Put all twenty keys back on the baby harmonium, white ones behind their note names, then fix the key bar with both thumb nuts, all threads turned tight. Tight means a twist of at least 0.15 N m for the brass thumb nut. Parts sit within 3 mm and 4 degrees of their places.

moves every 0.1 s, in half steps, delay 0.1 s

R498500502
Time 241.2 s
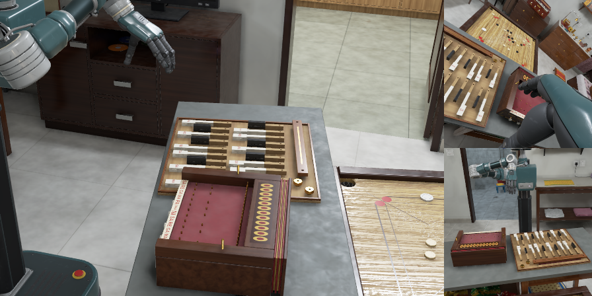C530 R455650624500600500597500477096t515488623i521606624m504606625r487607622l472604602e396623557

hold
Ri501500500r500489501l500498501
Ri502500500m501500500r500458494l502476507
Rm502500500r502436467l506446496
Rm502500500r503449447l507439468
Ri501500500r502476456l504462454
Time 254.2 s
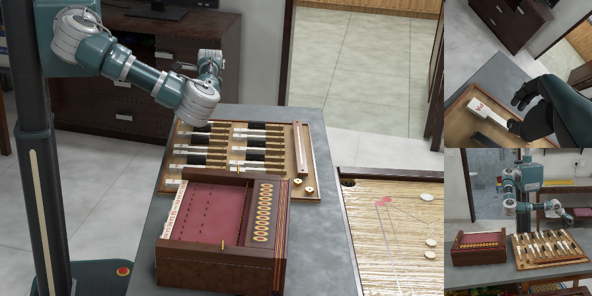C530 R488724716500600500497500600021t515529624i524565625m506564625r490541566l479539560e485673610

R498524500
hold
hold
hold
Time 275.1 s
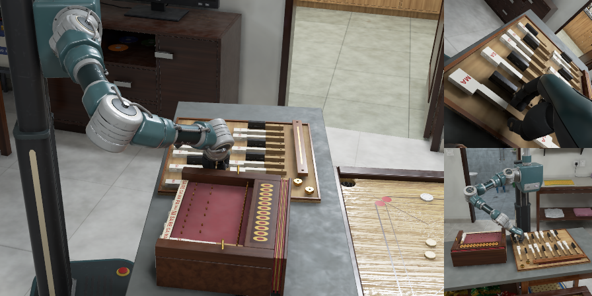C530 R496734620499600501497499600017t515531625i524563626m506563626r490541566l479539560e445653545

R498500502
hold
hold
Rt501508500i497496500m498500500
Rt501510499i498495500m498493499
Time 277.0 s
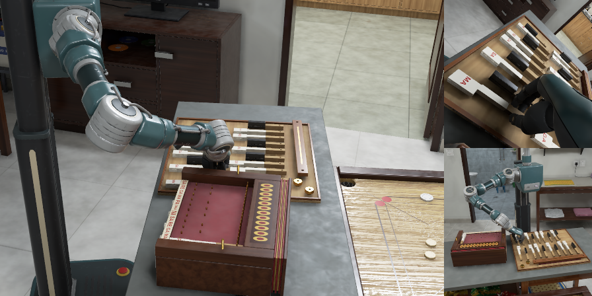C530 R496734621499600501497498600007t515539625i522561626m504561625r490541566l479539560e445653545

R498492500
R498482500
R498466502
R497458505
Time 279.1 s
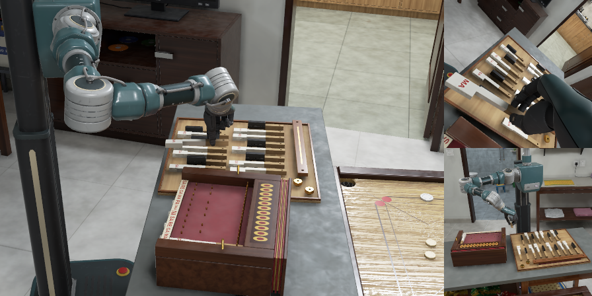C530 R498694604499600502500498600007t514539625i522561626m504562626r490541566l479539560e432638538

R511498395500504502500
R511500395500504502500
R511498395500506502500
R511498395
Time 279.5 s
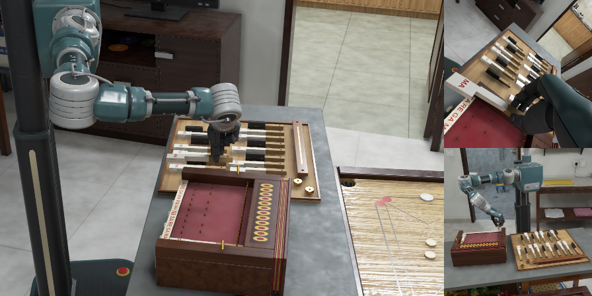C530 R501694581497600503504497600007t514539625i522561626m504562626r490541566l479539560e427635537

R509500395500504502500
R509500397500506502500
R509500397498506502500
R511500397498506502500
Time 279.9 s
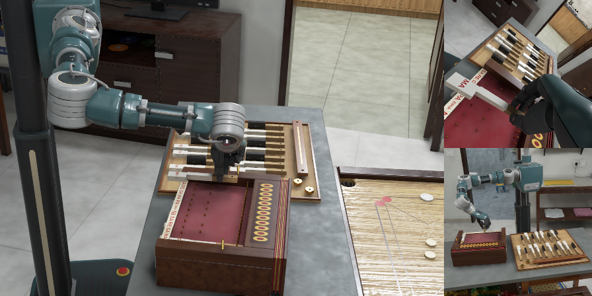C530 R504694558496600504508497600007t514539625i522561626m504562626r490541566l479539560e427636537

R511504399500506502500
R508516405
R506530418498502502500
R504542439498502502500
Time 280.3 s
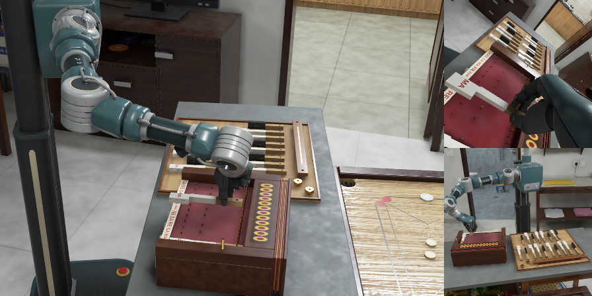C530 R507698537495600505511496599007t514539625i522561626m504562626r490541566l479539560e435640539

R501546459e543520517
R500540476
R500528486498502498500
R497516494
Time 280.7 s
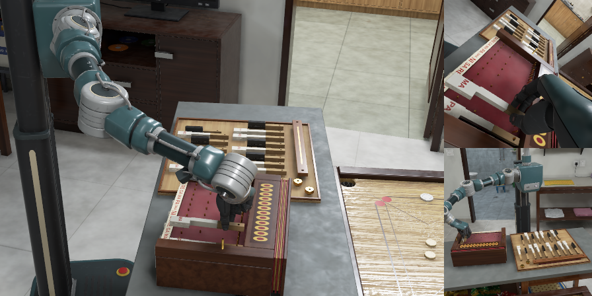C530 R508707530495600505512496599007t514539625i522561626m504562626r490541566l479539560e441643542

hold
R498498502
hold
hold
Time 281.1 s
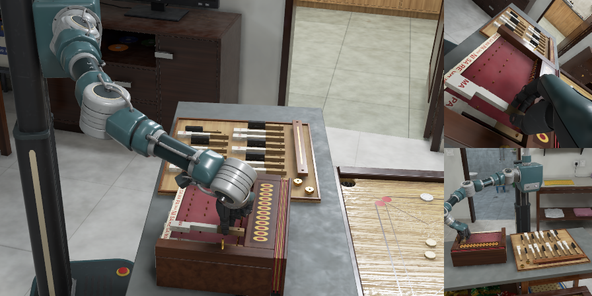C530 R508707530495600504513496599007t514539625i522561626m504562626r490541566l479539560e442644542

hold
hold
hold
R495496505
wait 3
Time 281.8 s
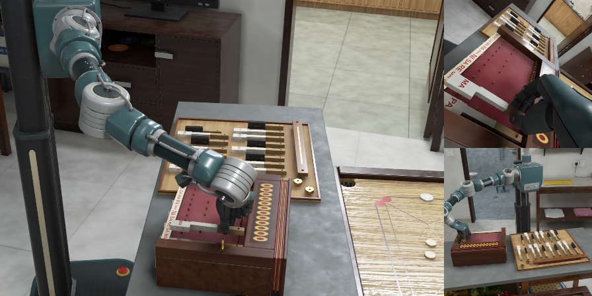C530 R508707530495600504513496599007t514539625i522561626m504562626r490541566l479539560e441643542

R496502503
R496506503502500500500
R496506503
R499504504
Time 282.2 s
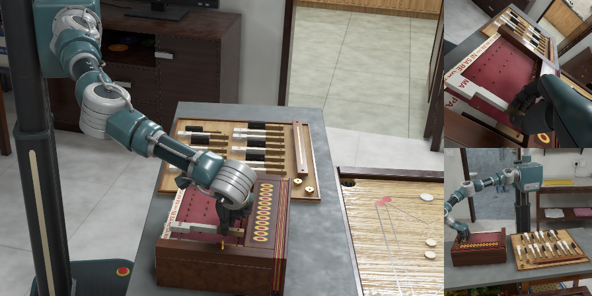C530 R507708530495600505513495599007t514539625i522561626m504562626r490541566l479539560e442644542

R499504504
R499504504
R496502503
R496502503
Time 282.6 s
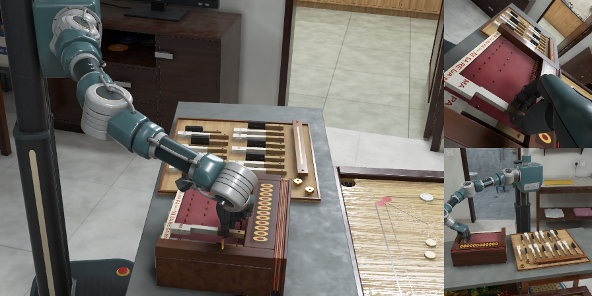C530 R508710530495600505513495599007t514539625i522561626m504562626r490541566l479539560e442645542

hold
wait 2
R494500503
R494500503500502498500
R494504503499504496500
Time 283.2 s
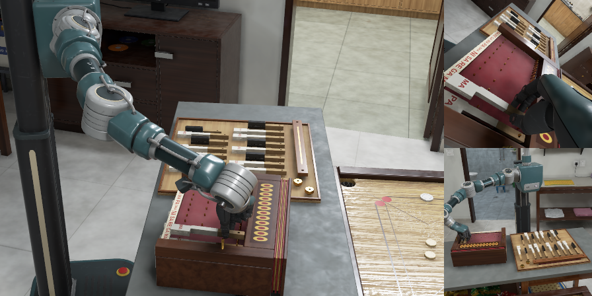C530 R508710530495600505513495599007t514539625i522561626m504562626r490541566l479539560e442645542

R496508503499502496500
R497508505499500496500
R497506505499498494500
R496506503500498498500
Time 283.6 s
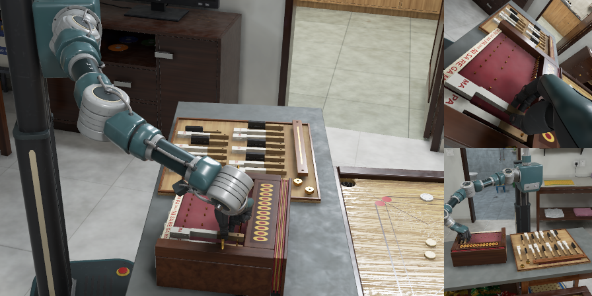C530 R508712530498600505514495599007t514539625i522561626m504562626r490541566l479539560e440645542

R496504503500496502500
R498506502
R498506502500500502500
hold
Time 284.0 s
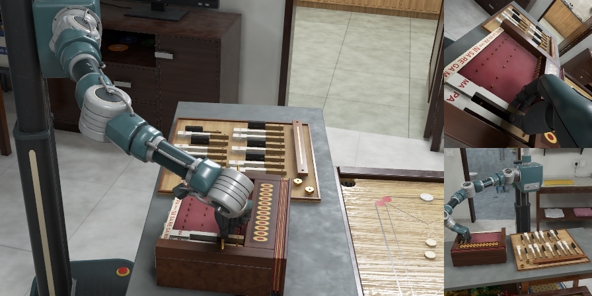C530 R508714530498600505512495599007t514539625i522561626m504562626r490541566l479539560e442646543

hold
hold
R497498505t500502499i500495499m500497499
Rt499500500i500499500m500499500
R497494507t500499500i500501500m500501500
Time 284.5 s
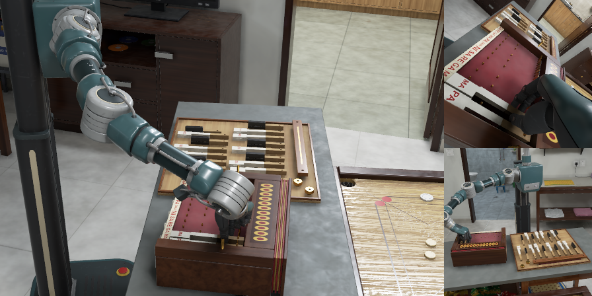C530 R508714530497600505512495599009t514538625i522561626m504562626r490541566l479539560e442646543

R497490507t500499500i500502500m500502500
R497480505i500503500m500503500
R499470508t500498500i499503500m500503500
R506452521t501493500i500502500m501503500
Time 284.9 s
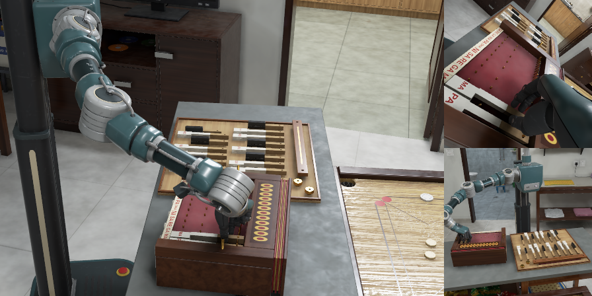C530 R508711531497600505512495599013t514536625i522564626m504564626r490541566l479539560e441644542

R511440539t501494499i501499499m502501499
R519442564498498498500i502498499m502498499
R528454582498496498500
R534472596498496498500m501498500
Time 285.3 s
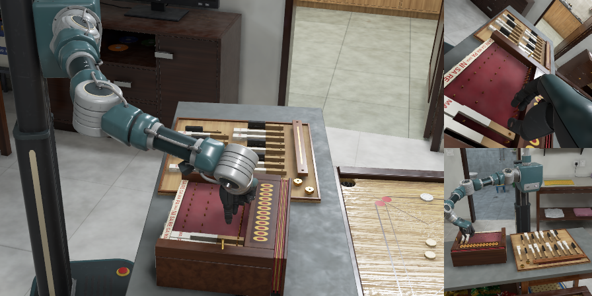C530 R511700540498600504511496599019t514530624i523563625m505565625r490541566l479539560e437641540

R537486601500494498500
R538496603500494498500e526504510
R538498603500494498500
R538498603
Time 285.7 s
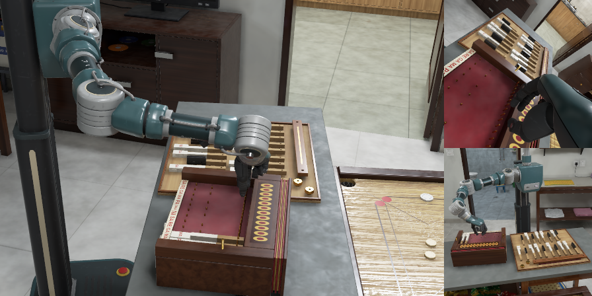C530 R519698561498600503507497600018t514530624i523563625m506564625r490541566l479539560e442642542

R535500602498496500500
R535500602498494498500
R536498604
R538498603500496498500
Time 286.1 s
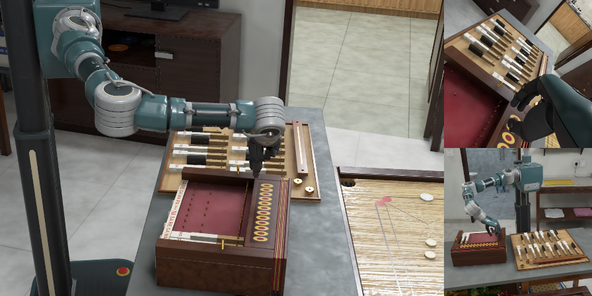C530 R527698583499600502503498600018t514530624i523563625m506564625r490541566l479539560e452645547

R537500601500494498500e557508537
R535504602498494498500
R533510600498494498500
R529538586
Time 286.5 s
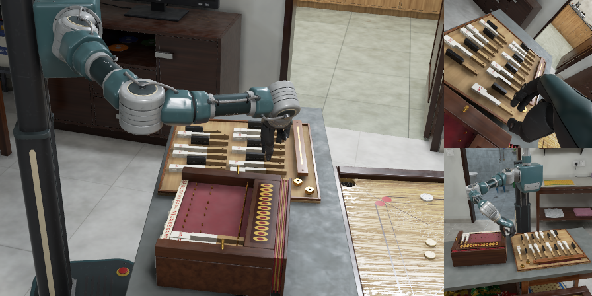C530 R535698605499600500499500600018t514530624i523563625m506564625r490541566l479539560e464647556

R523564567500498498500
R513584538
R503588518
R497582505
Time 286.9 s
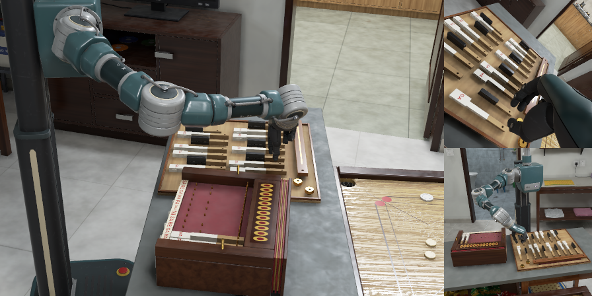C530 R540713617499600500498500600018t514530624i523563625m506564625r490541566l479539560e469655563

R496570503e507524515
R498554500
R498538500
R496520501
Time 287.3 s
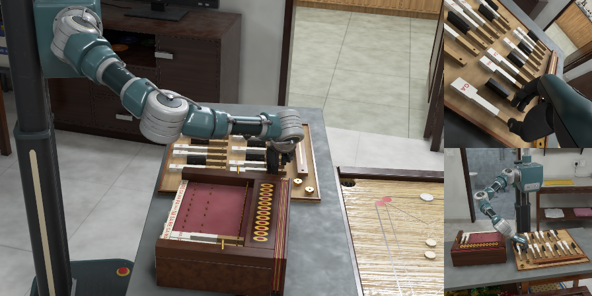C530 R540727617500600500498500600018t514530624i523563625m506564625r490541566l479539560e470659565

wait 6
R498498500
hold
hold
R498498502
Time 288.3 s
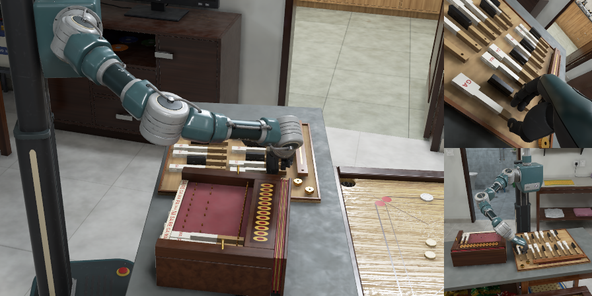C530 R540728617500600500498500600018t514530624i523563625m506564625r490541566l479539560e470659565

R498500502
R498508502500498500500
R501520504
R501524504
R498522502
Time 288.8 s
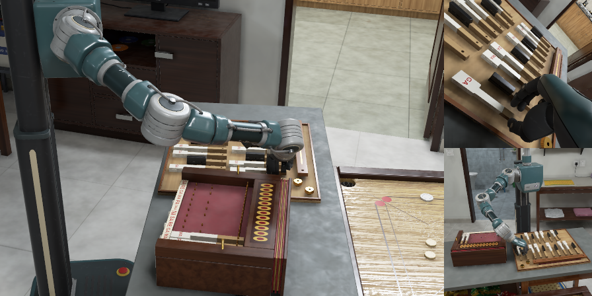C530 R541732617500600500497500600018t514530624i523563625m506564625r490541566l479539560e471661567

R498514500
R498508500
hold
hold
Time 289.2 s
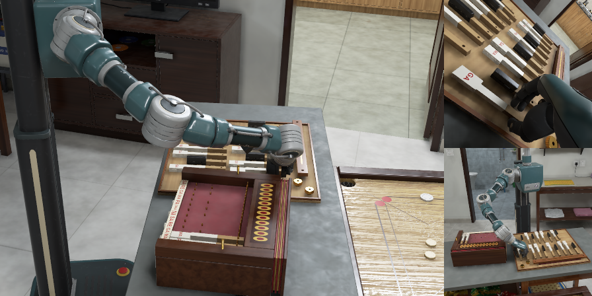C530 R541734617500600500497500600018t514530624i523563625m506564625r490541566l479539560e471662568

hold
Rt501508500i498496500m498494499
hold
Rt501509500i499495500m498494499
Rt501511499i499494499m499494499
Rt501512497i499493498m499494498
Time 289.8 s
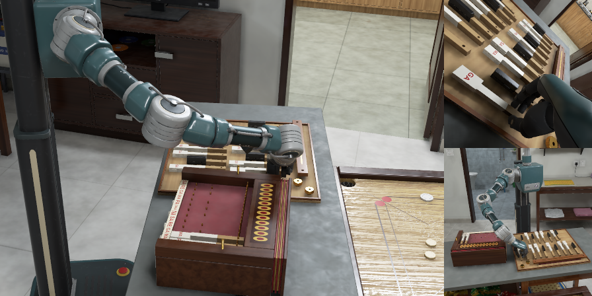C530 R541734617500600500497500600009t515535625i522560626m504559625r490541566l479539560e471662568

Rt501516496i499493498m500493498
Rt501517495m501492497
Rt501518495
Rt501519494
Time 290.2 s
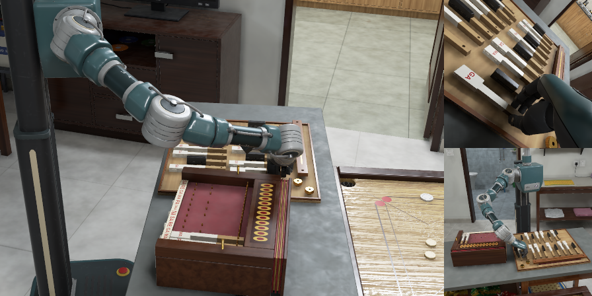C530 R541734617500600500497500600007t515537625i521560626m503558625r490541566l479539560e471662568

hold
hold
R496492503
R496480503
R498464502
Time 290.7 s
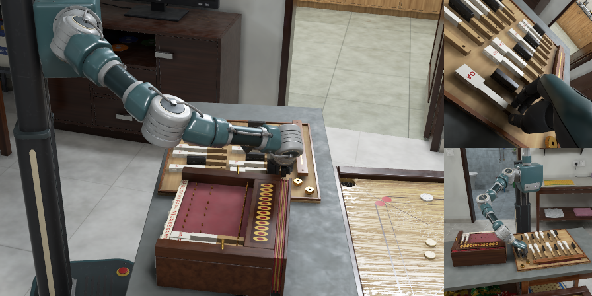C530 R541733617500600500497500600007t515538626i521561626m504559626r490541566l479539560e471662567

R498458502
R498470502
R498488500
hold
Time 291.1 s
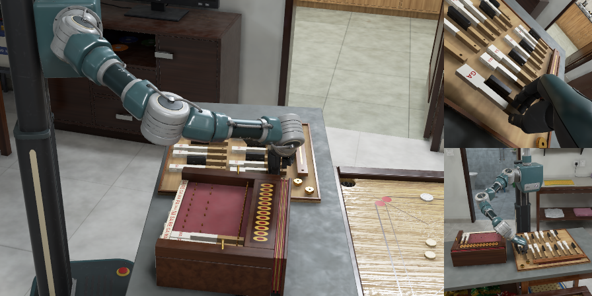C530 R541727617500600500497500600007t515538626i521561626m504559626r490541566l479539560e470660566

hold
R498480502
R498462502
R498442502e503474491
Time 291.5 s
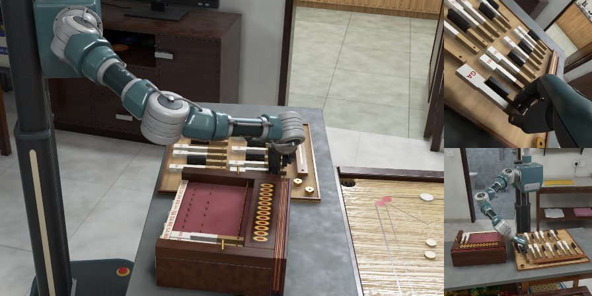C530 R541723617500600500497500600007t515538626i521561626m504559626r490541566l479539560e470658565

R498430502e498468488
R498416500e500466488
R493408495e498466486
R487408474500500502500e486464478
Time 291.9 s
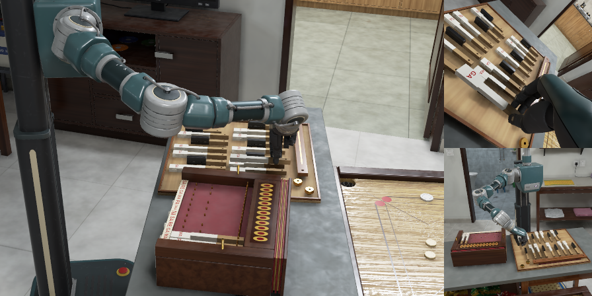C530 R540707616500600500497500600007t515538626i521561626m504559626r490541566l479539560e469651562

R478418453
R470444428
R463470413500502502500
R460490405
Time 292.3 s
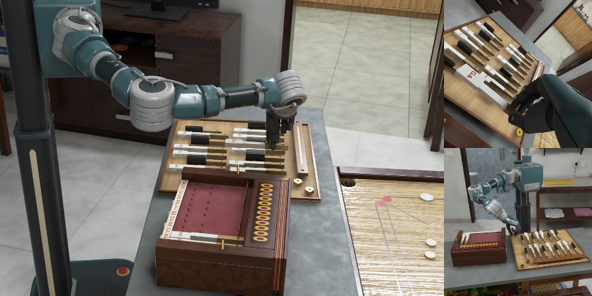C530 R535694602499600500498500600007t515538626i521561626m504559626r490541566l479539560e462645554

R459496403
R459498403498500502500
R457498404
R458498406500502502500
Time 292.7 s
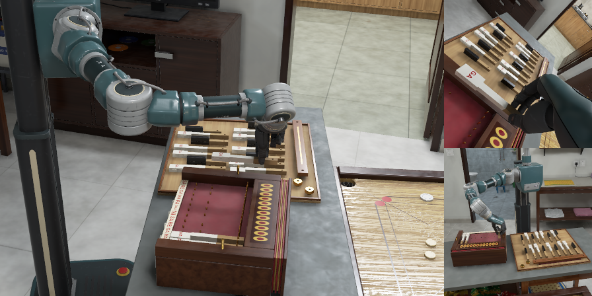C530 R527694581498600500498500600007t515538626i521561626m504559626r490541566l479539560e451644547

R459500403500502502500e468488481
R459500403e471486485
R459498403498500502500
R458500406
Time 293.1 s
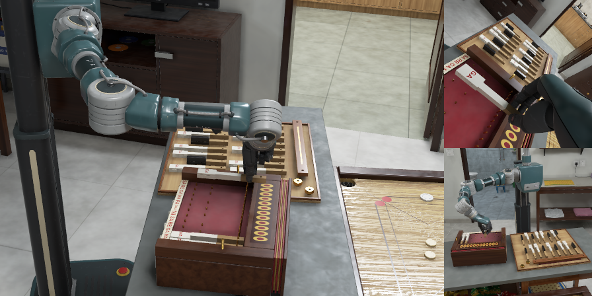C530 R519694559497600501499499600007t515538626i521561626m504559626r490541566l479539560e444641543

R458506408498502502500
R461516413498502502500
R467528424498500502500
R475540445
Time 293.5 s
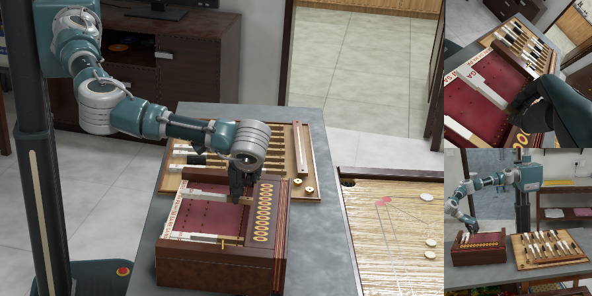C530 R511698540496600500500500600007t515538626i521561626m504559626r490541566l479539560e441641541

R482544465
R486538476
R489528486
R493514495
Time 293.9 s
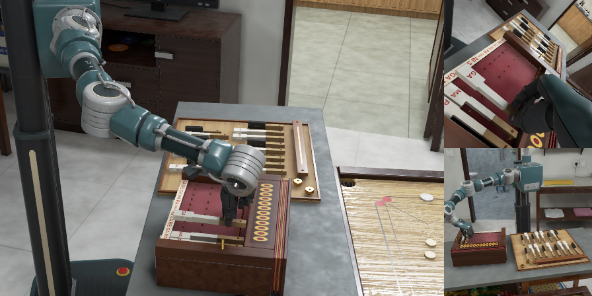C530 R509706534496600500500500600007t515538626i521561626m504559626r490541566l479539560e442643542

R496504501
hold
hold
R496500503
R496504503502500500500
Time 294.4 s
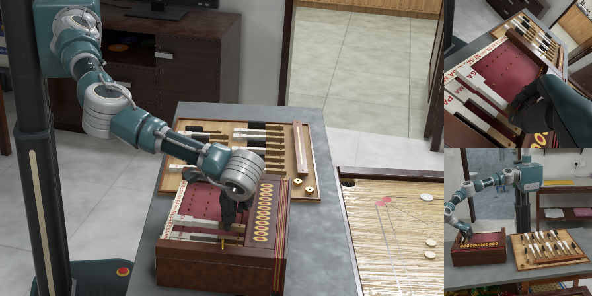C530 R509707533495600500500500600007t515538626i521561626m504559626r490541566l479539560e442644542

R496506503
R496504503
R497504505
R499504504
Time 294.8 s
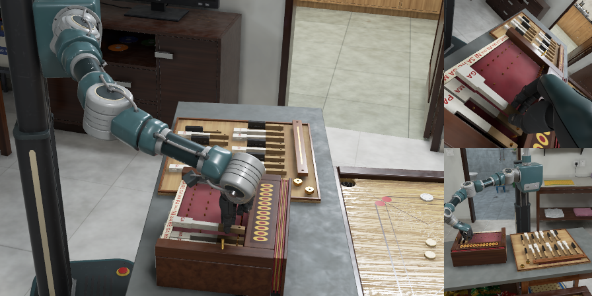C530 R509709534495600501500499600007t515538626i521561626m504559626r490541566l479539560e443644543

R498504502
R496502503
hold
hold
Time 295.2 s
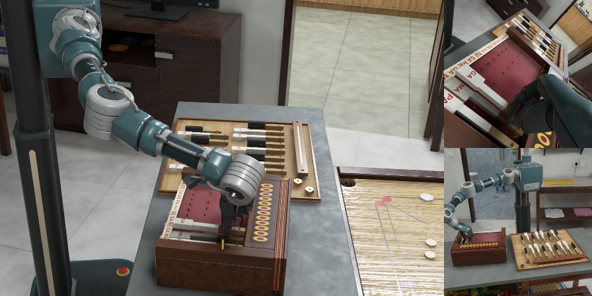C530 R509710534495600501500499600007t515538626i521561626m504559626r490541566l479539560e443645543

hold
R496500503500502500500
R496500503500504498500
R494502503499504494500
R492504503498502490500
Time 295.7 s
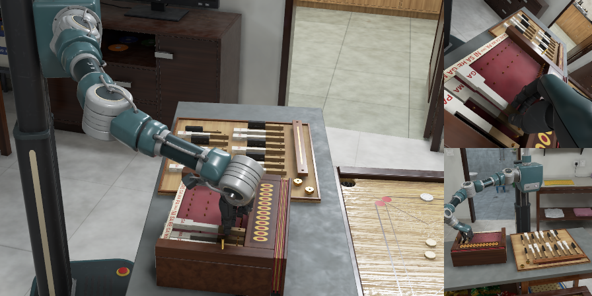C530 R508710534497600501502499600007t515538626i521561626m504559626r490541566l479539560e441644542

R494504503498500486500
R494502501498498488500
R496498503499496492500
R496498503499496494500
